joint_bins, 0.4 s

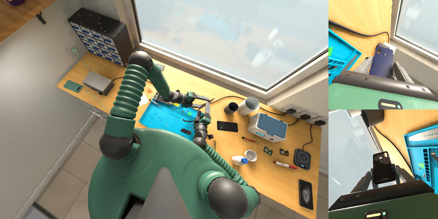R joints 86 134 39 139 144 67 -4, 467 -83 150, 93 12 -35, -37 22 -90, 82. L joints 13 73 21 107 109 50 99, 512 -73 135, 36 -86 -35, 36 -21 91, 72. Torso joints 709. Camera 84 22 920, 33 15 -93, 41 -91 0

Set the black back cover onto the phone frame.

132 105 112 135 110 115 135 190 138 127 119 120 102 135 137 149 128
